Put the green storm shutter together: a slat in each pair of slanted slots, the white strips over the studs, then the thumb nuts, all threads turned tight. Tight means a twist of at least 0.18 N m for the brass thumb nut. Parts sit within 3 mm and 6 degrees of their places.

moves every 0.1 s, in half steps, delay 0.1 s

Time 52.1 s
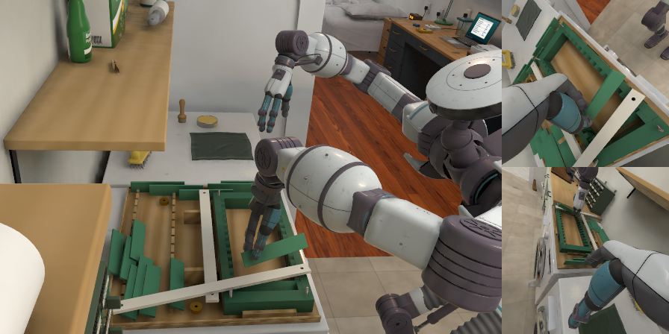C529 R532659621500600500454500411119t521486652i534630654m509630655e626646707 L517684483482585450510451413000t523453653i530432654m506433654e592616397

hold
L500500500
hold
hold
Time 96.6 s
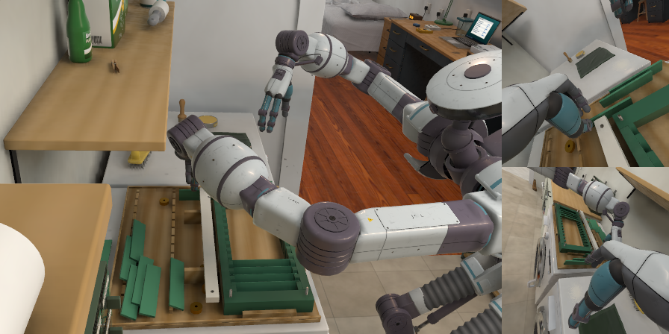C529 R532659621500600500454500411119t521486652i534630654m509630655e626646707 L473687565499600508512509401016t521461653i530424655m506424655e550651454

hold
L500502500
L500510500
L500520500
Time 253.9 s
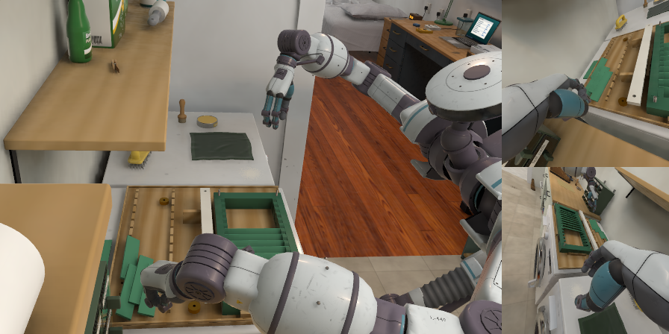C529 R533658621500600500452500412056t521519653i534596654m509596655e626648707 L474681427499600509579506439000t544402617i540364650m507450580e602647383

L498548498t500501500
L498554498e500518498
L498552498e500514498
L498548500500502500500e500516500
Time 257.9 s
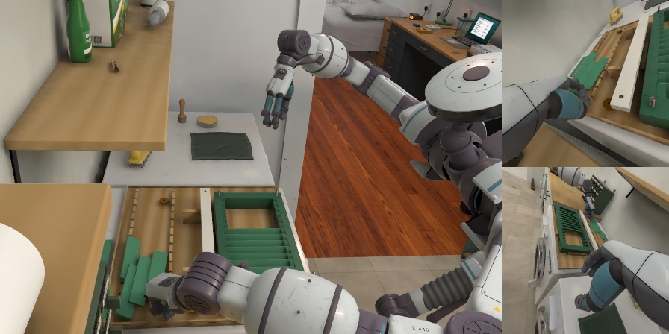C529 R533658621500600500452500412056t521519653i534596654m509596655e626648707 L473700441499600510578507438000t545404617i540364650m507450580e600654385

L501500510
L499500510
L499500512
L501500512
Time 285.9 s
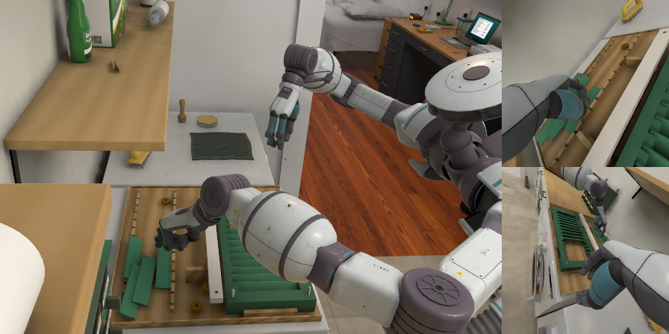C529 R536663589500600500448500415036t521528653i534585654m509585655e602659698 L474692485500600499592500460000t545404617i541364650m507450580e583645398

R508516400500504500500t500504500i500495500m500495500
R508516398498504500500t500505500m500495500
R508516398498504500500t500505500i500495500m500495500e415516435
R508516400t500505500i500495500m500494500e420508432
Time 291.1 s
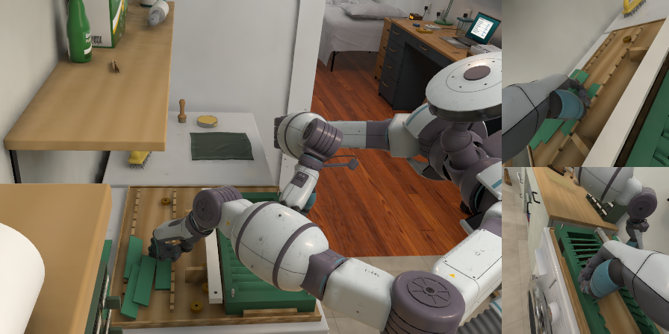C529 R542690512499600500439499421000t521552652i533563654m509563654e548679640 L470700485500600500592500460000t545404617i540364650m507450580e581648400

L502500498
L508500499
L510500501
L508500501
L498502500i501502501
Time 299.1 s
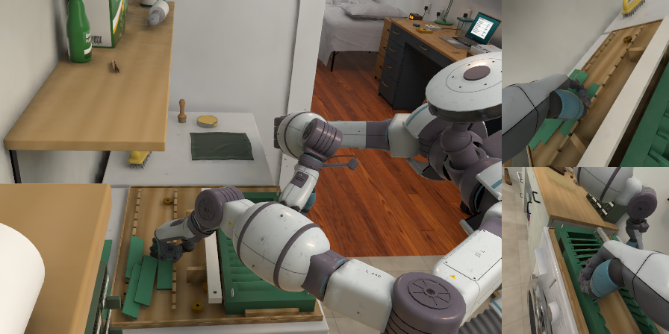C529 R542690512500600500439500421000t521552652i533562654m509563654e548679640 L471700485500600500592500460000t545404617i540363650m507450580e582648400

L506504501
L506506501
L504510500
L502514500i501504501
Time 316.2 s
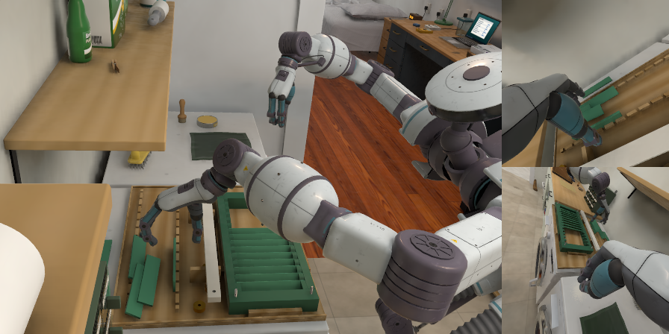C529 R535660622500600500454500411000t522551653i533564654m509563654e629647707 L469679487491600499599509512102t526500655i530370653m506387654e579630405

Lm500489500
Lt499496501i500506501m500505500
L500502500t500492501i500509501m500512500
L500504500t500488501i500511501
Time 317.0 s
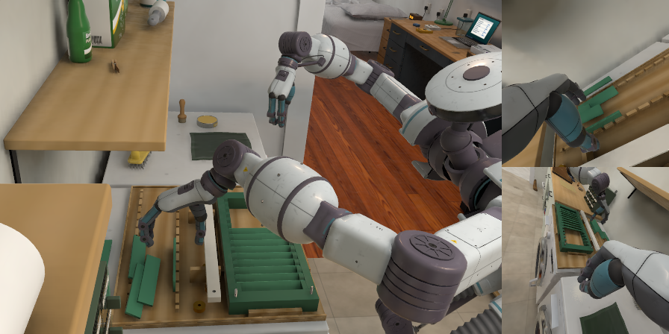C529 R535660622500600500454500411000t522551653i533564654m509563654e629647707 L469680487491600499599509513091t522498653i530386655m506387654e579630405

L500504500t500489500i500511500m500511500
L500504500t500490500i500511500m500512500
L500504500t500491500i500511500m500512500
L500506500t500491500i500511500m500512500
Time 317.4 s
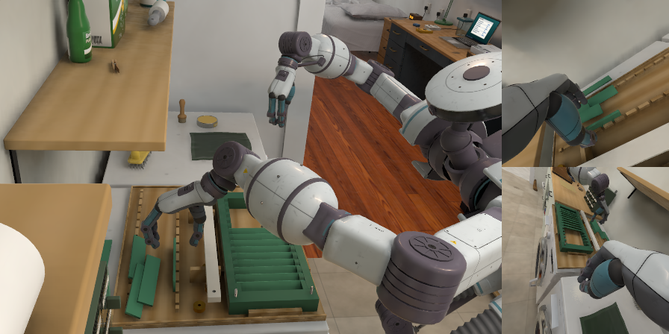C529 R535660622500600500454500411000t522551653i533564654m509563654e629647707 L469680487491600499599509513065t522486653i530399655m506400655e579631405

L500506500t500491500i500511500m500511500
L500506500t500491500i500511500m500511500
L500504500t500490500i500512500m500511500
L500506500t500490500i500511500m500505500
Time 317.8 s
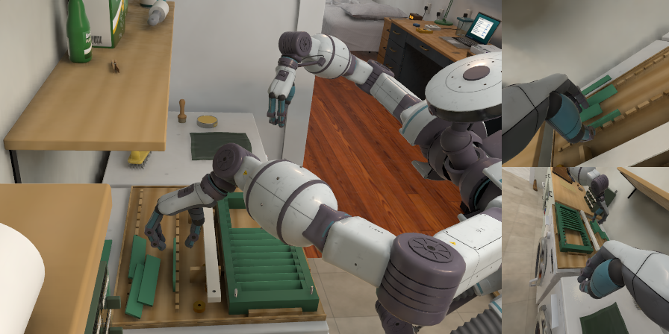C529 R535660622500600500454500411000t522551653i533564654m509563654e629647707 L469682487491600499599509512041t522475654i530413655m506415655e579632405

L500506500t500489500i500505500m500505500
L500506500t500499500m500501500
L500504500t500497499i500503499m500504499
L500506498t500498500i500502500m500502500
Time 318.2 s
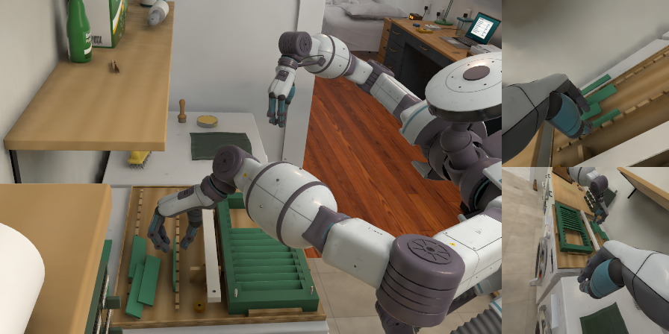C529 R535660622500600500454500411000t522551653i533564654m509563654e629647707 L469683487491600499599509512022t522464654i530422655m506422655e579632405

L500506498t500498500i500501500m499500500
L500506500t500495499i500502500m500501500
L500504502t500498500i501500500m499500500
L500506500t500497500i500501500m500501500
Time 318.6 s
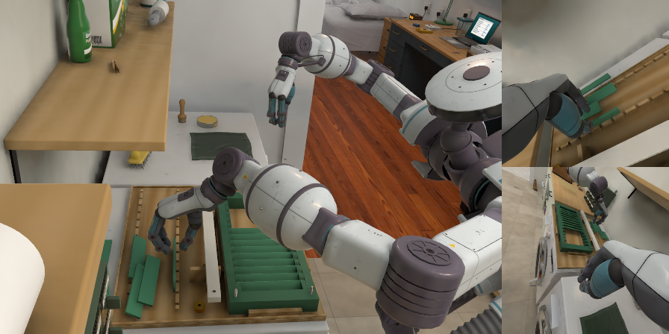C529 R535660622500600500454500411000t522551653i533564654m509563654e629647707 L469684487491600499599509513019t522463653i530424655m506423654e579633405

Lt500495499i500503499m500502499
L500504500t500499500i499500500m501500500
L500504500i500499500m500499500
L500504500
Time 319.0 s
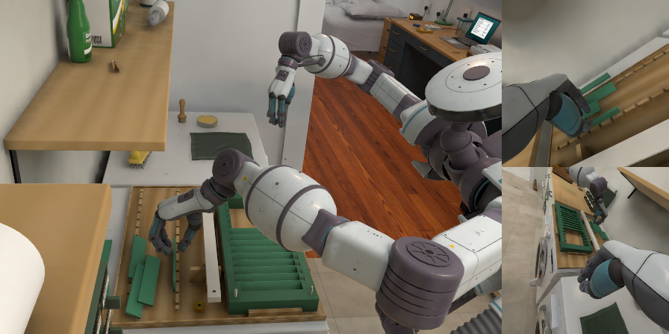C529 R535660622500600500454500411000t522551653i533564654m509563654e629647707 L469685487491600499599509513012t522458653i530426654m506425654e578633404

L500504500
L500504500
hold
L500502500
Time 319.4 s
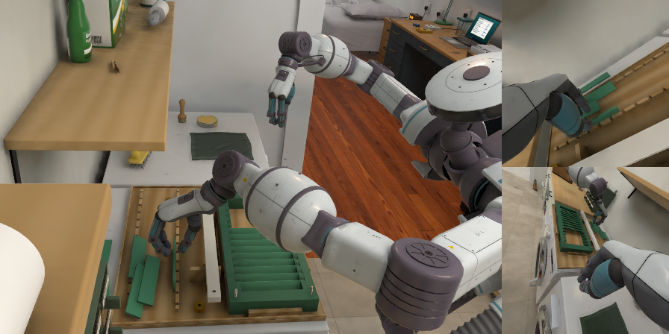C529 R535660622500600500454500411000t522551653i533564654m509563654e629647707 L469686487491600499599509512015t522459653i530424654m506423654e578634404

L500502500
L500504500
hold
hold
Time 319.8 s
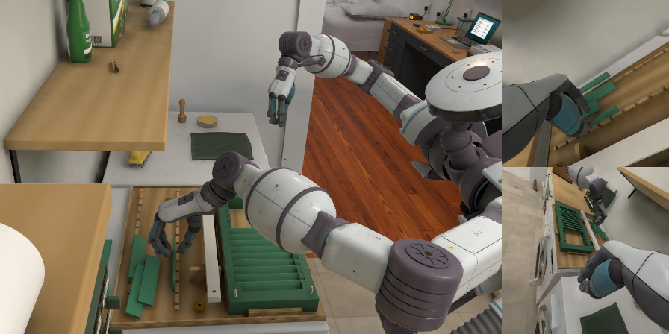C529 R535660622500600500454500411000t522551653i533564654m509563654e629647707 L469687487491600499599509513015t522459653i530424654m506423654e578634404

hold
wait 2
L502512500e498496504
L502524500498500500500
L500530500
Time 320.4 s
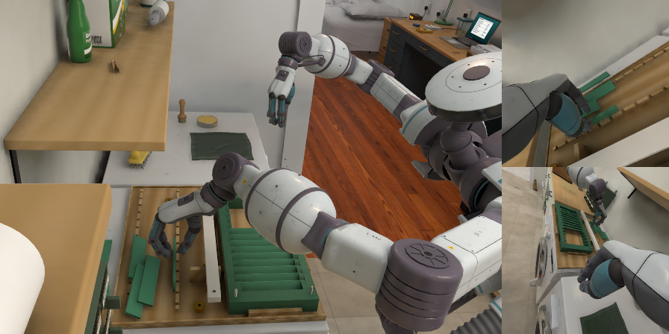C529 R535660622500600500454500411000t522551653i533564654m509563654e629646707 L469688487492600499599508513015t522460653i530424654m506423654e578634404

L500534498
L500522498
R500500500
hold
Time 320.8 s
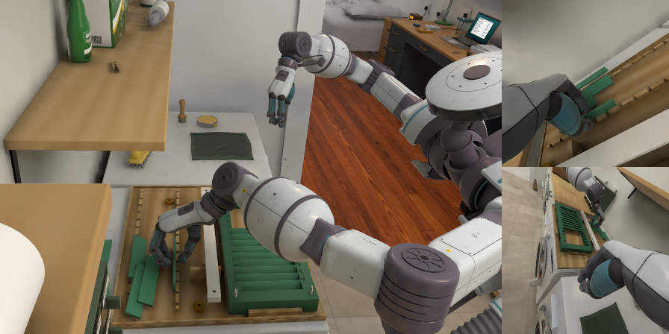C529 R535660622500600500454500411000t522551653i533564654m509563654e629646707 L469694487492600498599509512015t522460653i530424654m506423654e578637404

hold
hold
hold
Lt500497500i500503500m500503500
Lt500496500i500504500m500505500
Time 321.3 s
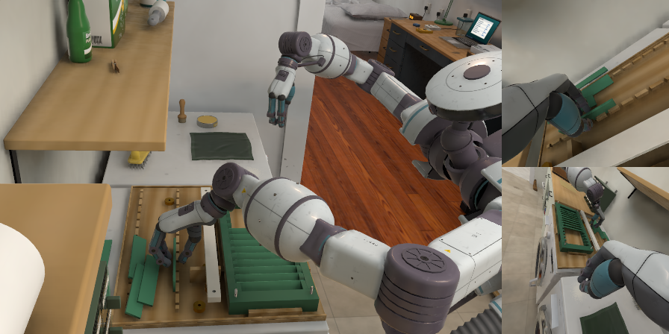C529 R535660622500600500454500411000t522551653i533564654m509563654e630646707 L469694487492600499599509512015t522460653i530424654m506423654e578637404

Lt500496500i500504500
Lt500496500i500505500m500505500
Lt499496500i500504500m500505500
Lt499496500i500505500m500505500
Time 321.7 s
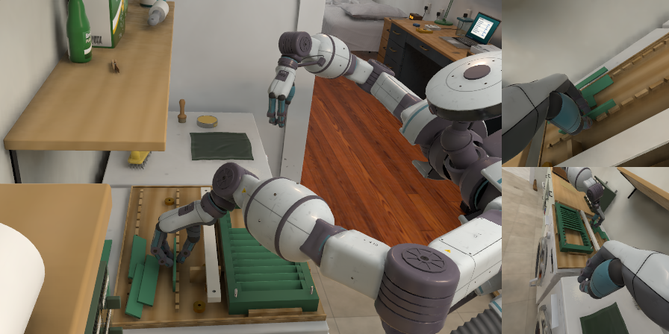C529 R535660622500600500454500411000t522551653i533564654m509563654e630646707 L469693487492600499599509512005t522455653i530429655m506429654e578637404

Lt499500500i500501500m500501500
Lt501491497i500506498m500502498
Lt502482493i500511495m501505497
Lt503476490i499515493m501507496
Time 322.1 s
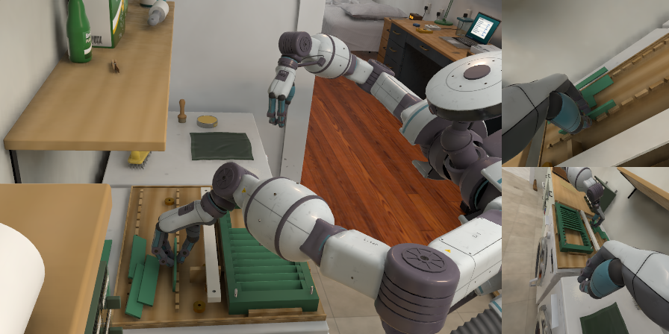C529 R535660622500600500454500411000t522551653i533564654m509563654e630646707 L469693487492600499599509512002t522454653i530431655m505431654e578637404

hold
Li499515494m500508496
L500486500t503478492
L500460500
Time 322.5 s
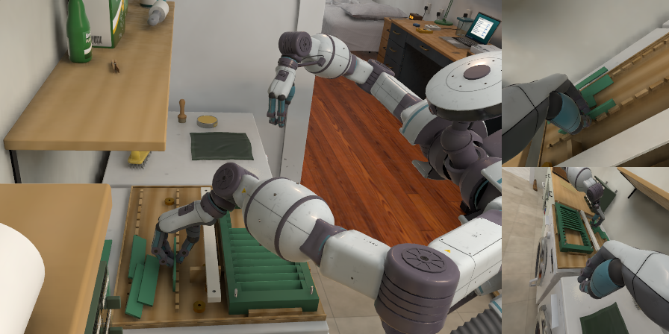C529 R535660622500600500454500411000t522551653i533564654m509563654e630646707 L469693487492600498599509512000t522452652i529431654m506431654e578637404

L503434504500502500500e504464502
L509420511498504498500
L519432523497514496500
L528462532493526491500
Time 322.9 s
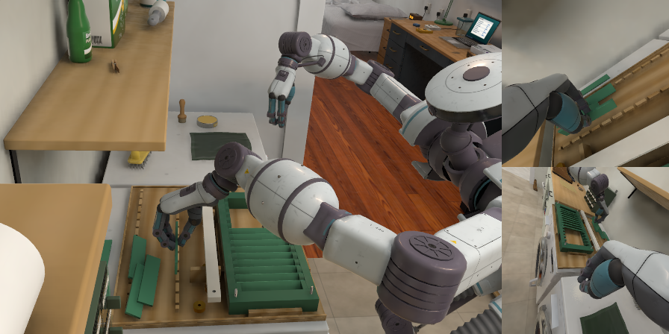C529 R535660622500600500454500411000t522551653i533564654m509563654e629647707 L471679489492600498599508510000t522452653i530431654m505431654e579631405

L536490539491532489500
L539496543491534489500e495488509
L543498546490534487500e495482511
L543496547490534487500
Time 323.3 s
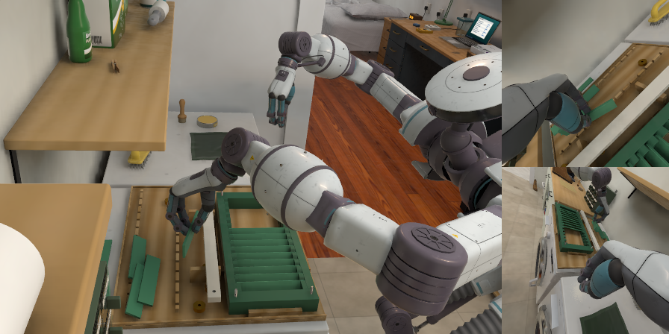C529 R535660622500600500454500411000t522551653i533564654m509563654e629647707 L479676497499600492599500485000t522452653i530431654m505431654e578627406

L543498547492534487500
L541498545492534487500
L541498545492534487500
L543498547492534487500
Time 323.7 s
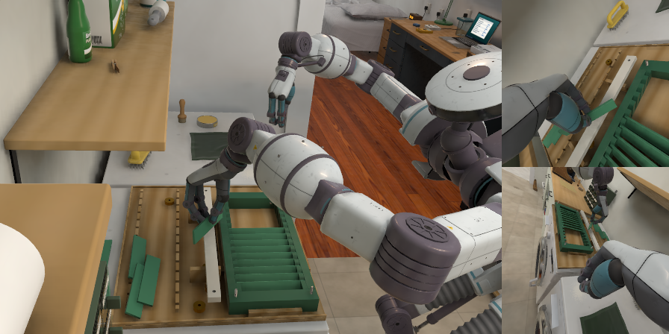C529 R535660622500600500454500411000t522551653i533564654m509563654e629646707 L489676507505599484591489461000t522452653i530431654m505431654e576625410

L545498548491534489500e485490522
L543498547491534489500e485486524
L543496546492534487500
L543498546492534487500
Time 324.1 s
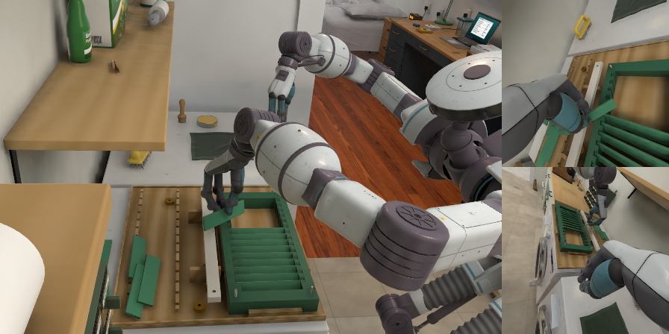C529 R535660622500600500454500411000t522551653i533564654m509563654e629646707 L499675517508597475577478440000t522452653i530431654m505431654e573623415

L543498547492534487500
L543498546490534487500
L543498546490534487500
L545498546492534487500e479490540
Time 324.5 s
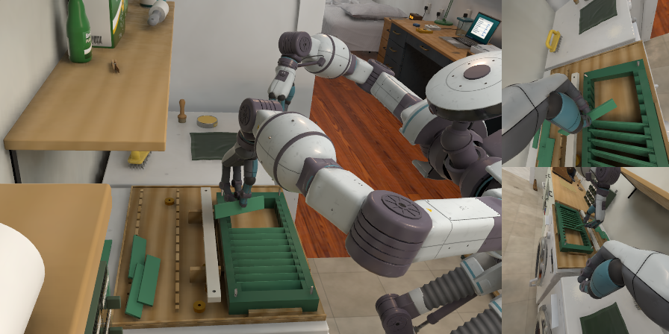C529 R535660622500600500454500411000t522551653i533564654m509563654e629646707 L508675526509594466556467424000t522452653i530431654m505431654e568622422

L543502544492534487500
L538508539491534489500
L529516530491534489500
L522530517490532487500
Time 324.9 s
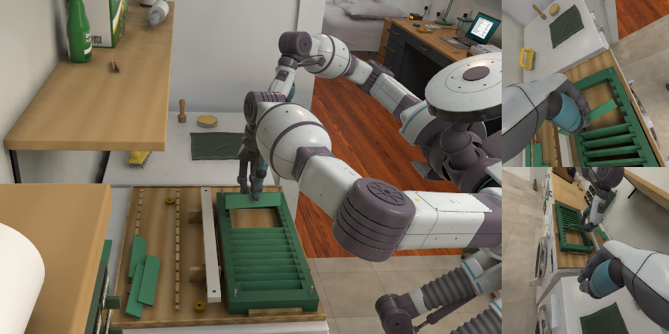C529 R535660622500600500454500411000t522551653i533564654m509563654e629647707 L517676535506590457532458415000t522452653i530431654m505431654e563621430

L513536506491528489500
L506534499495522491500
L502522496497512496500
L500510498498504498500e498500504
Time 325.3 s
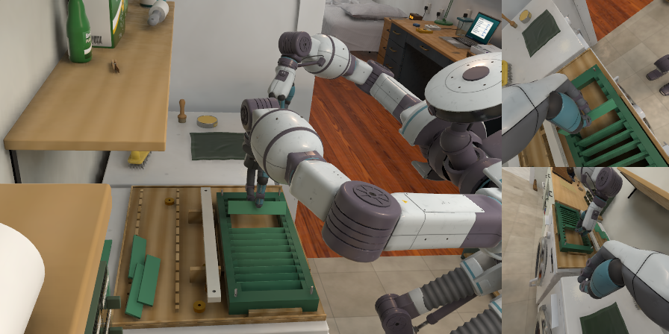C529 R535660622500600500454500411000t522551653i533564654m509563654e629647707 L519682536504587452512451413000t522452653i530431654m505431654e560626435

Le500494502
hold
hold
hold
L498506500494502501500
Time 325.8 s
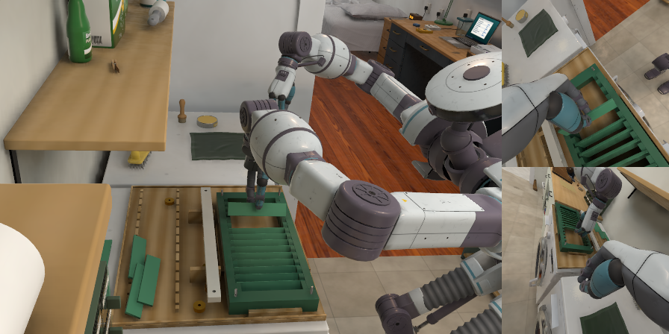C529 R535660622500600500454500411000t522551653i533564654m509563654e629647707 L519683536504587451511451414000t522452653i530431654m505431654e559626436

L498512502488504501500
L498514500490502501500
L498512496
L503508494
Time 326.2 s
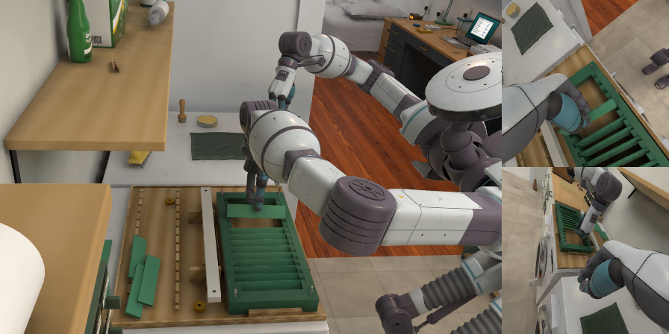C529 R535660622500600500454500411000t522551653i533564654m509563654e629647707 L519685535503584446509446416000t522452653i530431654m505431654e558625438

L507506495
L505508495500498498500
L499512492501496494500
L498518486
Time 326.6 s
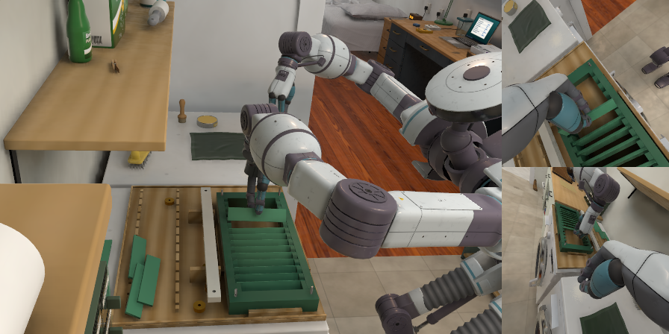C529 R535660622500600500454500411000t522551653i533564654m509563654e629647707 L520687534503584446510446417000t521452653i530431654m505431654e558626437

L500524482500498496500
L500524480
L502522482e506506485
L503514490
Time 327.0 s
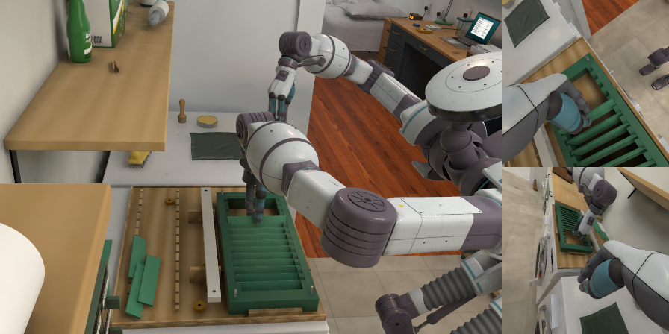C529 R535660622500600500454500411000t522551653i533564654m509563654e629647707 L520691531507584446510446417000t522452653i530431654m505431654e559630435

hold
hold
hold
Lt502485495i500512496m501506498
Lt501496499i500503499m500502500
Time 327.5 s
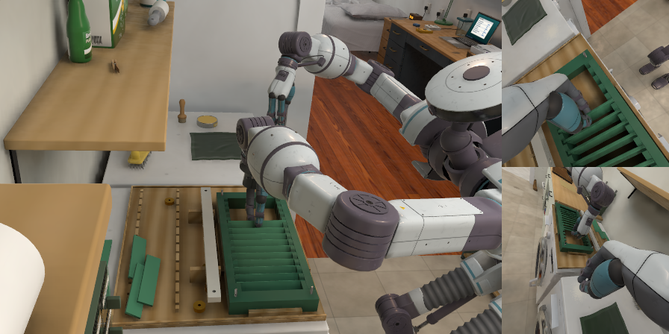C529 R535660622500600500454500411000t522551653i533564654m509563654e629647707 L520693529507584446510446417000t522452653i530431654m505431654e560630433

Lt500501500i500499500m500499500
L500500500
Lt500500499m500499499
Lt500500499i500499500m500499500
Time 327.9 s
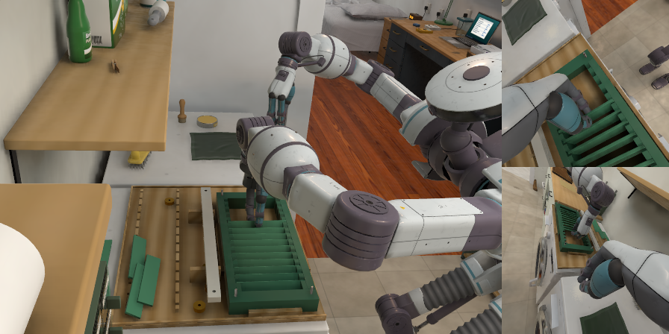C529 R535660622500600500454500411000t522551653i533564654m509563654e629647707 L520693529507584446510446417004t521454653i530430655m505430654e560630433

Lt500503500i500497500m500496500
Lt500506500i500494499m500495500
Li500495500
hold
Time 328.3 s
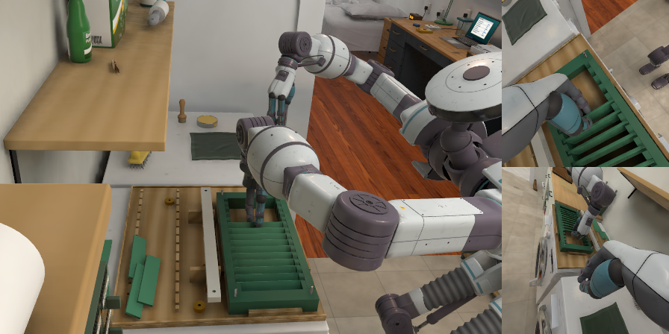C529 R535660622500600500454500411000t522551653i533564654m509563654e629647707 L520693529507584446510446417012t521458653i530426654m505425654e560630433

Lt500501501
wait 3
L500498502
L498482514
L495460522502500500500
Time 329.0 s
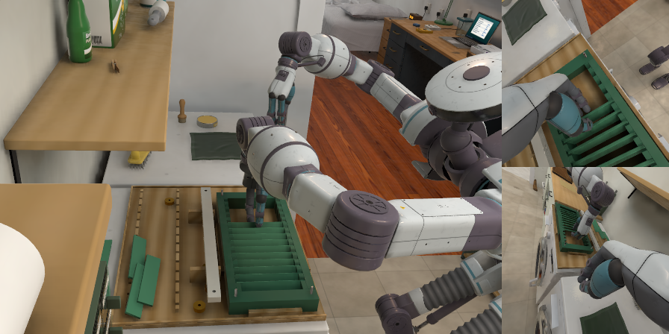C529 R535660622500600500454500411000t522551653i533564654m509563654e629647707 L520693530507584446510446417015t521460654i530423655m505424654e559630434

L492438513507498505500
L487428492513496512500e519470474
L469450454516494514500e533484442
L451480422518494514500
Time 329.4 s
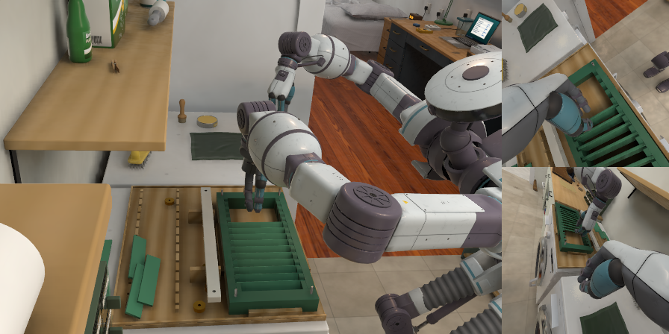C529 R535660622500600500454500411000t522551653i533564654m509563654e629646707 L518681532504587450513450414015t521460654i530423655m505424654e561625433

L441498406516494514500
L439502406516494514500
L438502410516494516500e547526427
L440500410516496516500e549526431
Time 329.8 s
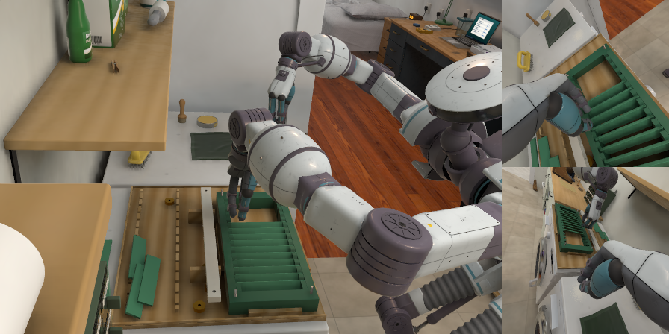C529 R535660622500600500454500411000t522551653i533564654m509563654e629646707 L506679514496593463522464409015t521460654i530423655m505424654e570630416

L443498408518496516500e546528439
L441502408518494514500
L439500408516494514500
L441502408516494516500
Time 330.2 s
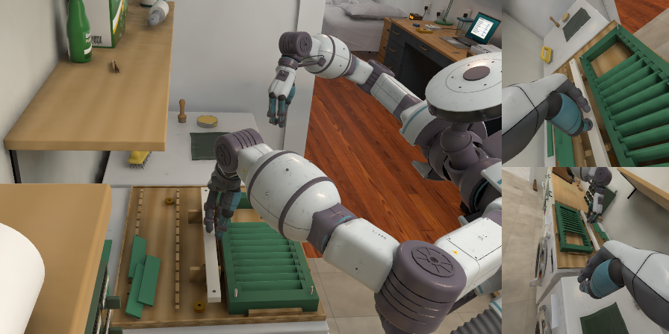C529 R535660622500600500454499411000t522551653i533564654m509563654e629647707 L492679495487596475529480406015t521460654i530423655m505424654e580636402

L440502410516494516500e539530460
L440502410516494516500e536526466
L440500410516496516500e532528472
L444504415516496514500e523530479
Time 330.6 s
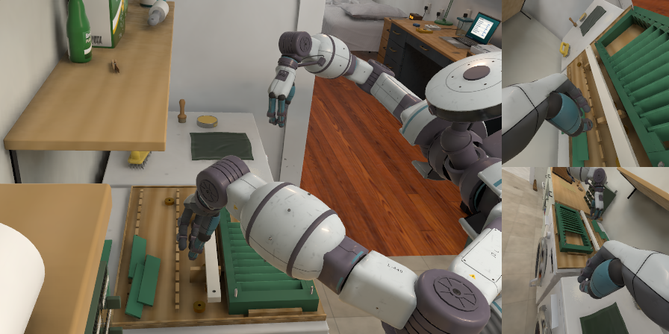C529 R535660622500600500454500411000t522551653i533564654m509563654e630646707 L479679476477596487534495406015t521460654i530423655m505424654e588643394

L456510432513496512500
L469514454509496509500
L485506476
hold
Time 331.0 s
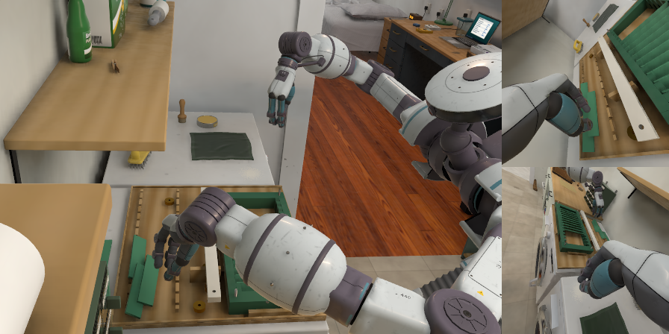C529 R535660622500600500454500411000t522551653i533564654m509563654e629647707 L468680461469595496537508407015t521460654i530423655m505424654e591649391

hold
hold
hold
hold
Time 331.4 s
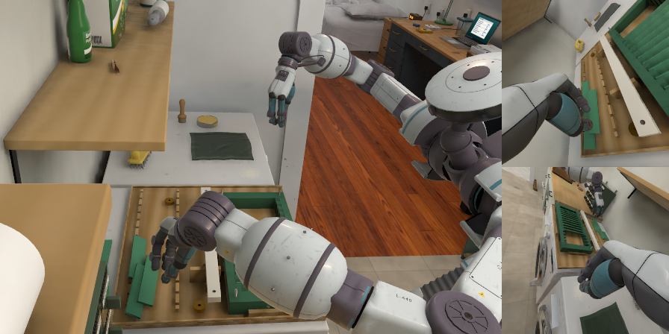C529 R535660622500600500454500411000t522551653i533564654m509563654e629647707 L468681460468595496537508407015t521460654i530423655m505424654e592650391

Lt505499500i500494501m500498501
Lt534486496i502468502m500484506
Lt557463481i504435491m499445506
Lt557443462i506419474m500411488
Lt528433448i506434467m501412472
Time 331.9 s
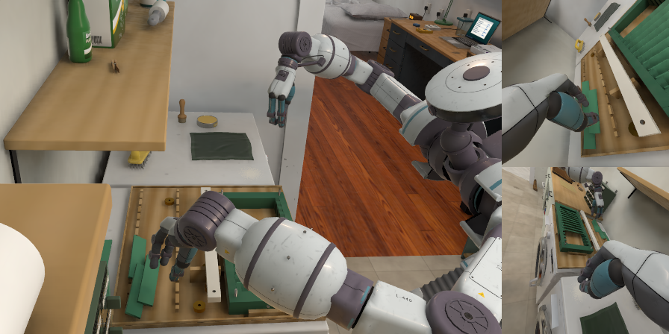C529 R535660622500600500454500411000t522551653i533564654m509563654e629647707 L468680460468595496537508407029t553448651i531392656m505405661e592650391

Lt496444454i504462473
Lt485465470
Lt494488488i501497497m501496496
Lt496502505i502508508m500525515
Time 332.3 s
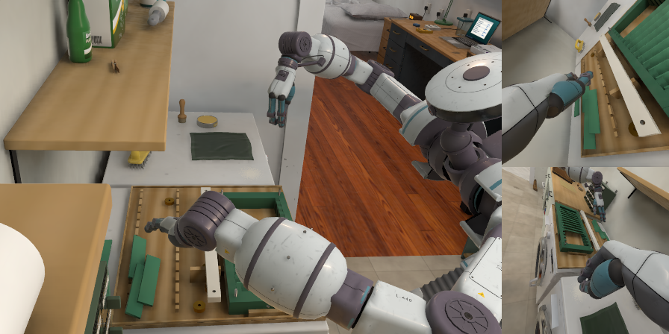C529 R535660622500600500454500411000t522551653i533564654m509563654e629647707 L468680460468595496537508407034t578377595i537326623m506318634e592650391

Lt493514517i502520518m501593518
Lt481522522i503527520m501627473
Lt473525520i501529518m501601432
Lt476517509m501544431
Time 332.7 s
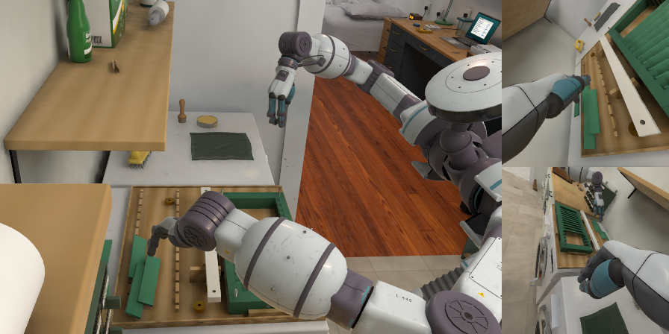C529 R535660622500600500454500411000t522551653i533564654m509563654e629647707 L468681460468595496537508407000t568386608i540343638m507407651e592650391

Lt486508503i500509505
Lt495504501i500504502m500499489
hold
L500512500t500502500
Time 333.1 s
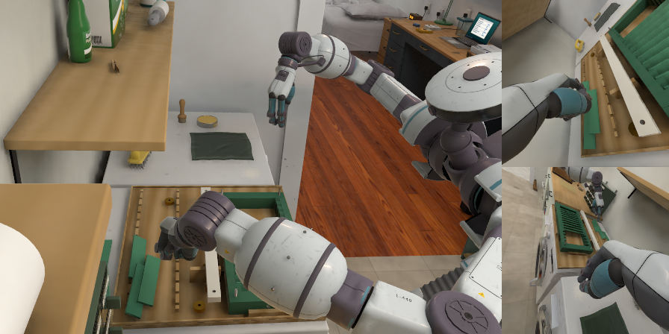C529 R535660622500600500454500411000t522551653i533564654m509563654e629647707 L468680460468595496537508407000t545402617i540362649m508450582e592650391

L500530502
L500544502
L498548502
L500550502e506518497
